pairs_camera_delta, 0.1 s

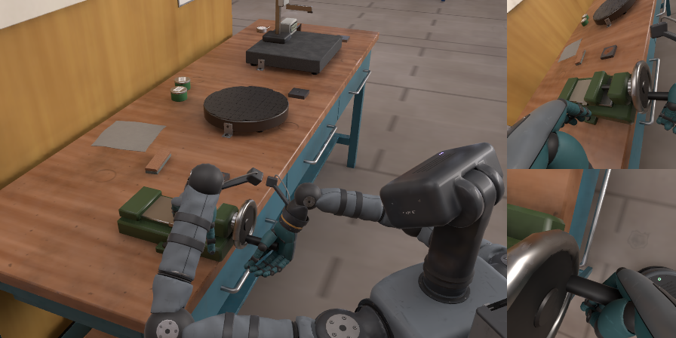R -6 232 1211, -73 65 -21, 19 49 85, 0, tips 15 50 119, 23 55 127, 4 45 124, -13 47 122, -27 49 109. L -108 134 1071, 1 85 52, 38 48 -79, 96, tips 15 12 123, 21 -106 124, 4 -106 125, -13 -107 122, -28 -104 102. Camera 1711, 0 -85 -52

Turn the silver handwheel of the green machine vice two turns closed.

R: position x=-2 y=+3 z=-2 rotation rx=-0.1 ry=-0.1 rz=-0.2 thumb thumb_x=-2 thumb_y=-5 thumb_z=+1 index index_x=+0 index_y=+1 index_z=+0 middle middle_x=-1 middle_y=+4 middle_z=+1 ring ring_x=+0 ring_y=+2 ring_z=+0 little little_x=+0 little_y=+2 little_z=+0 | L: position x=+0 y=+0 z=+0 rotation rx=+0.1 ry=-0.1 rz=+0.1
